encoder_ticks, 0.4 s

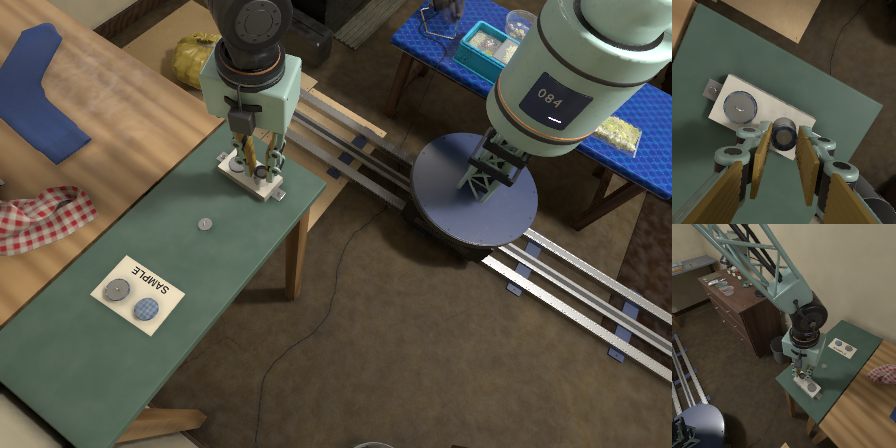R joints 31 48 100 0 32 -51, 720 -411 68, 0 0 -100, -34 94 0, 28. Torso joints 147. Camera 1026 -123 712, -41 -15 -90, -56 82 11
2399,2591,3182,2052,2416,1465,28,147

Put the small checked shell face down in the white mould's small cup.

2398,2595,3180,2046,2417,1475,26,147
